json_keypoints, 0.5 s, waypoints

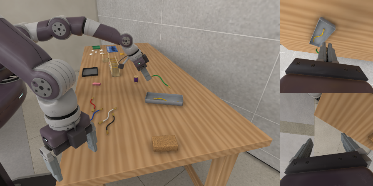R 441 -311 128, 0 0 -100, 71 70 0, 94. L 729 156 130, 48 -2 -88, 0 100 -2, 8. Camera 555 -620 480, 14 86 -49, 99 -17 -1
{"right": {"points": [441.1, -310.5, 247.8, 400.3, -350.5, 127.9, 481.6, -270.6, 127.8]}, "left": {"points": [671.6, 158.4, 235.6, 728.8, 169.9, 129.9, 728.8, 142.1, 130.5]}}

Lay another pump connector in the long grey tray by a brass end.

{"left": {"points": [680.3, 152.8, 230.2, 741.2, 162.3, 126.4, 742.1, 136.0, 127.8]}}
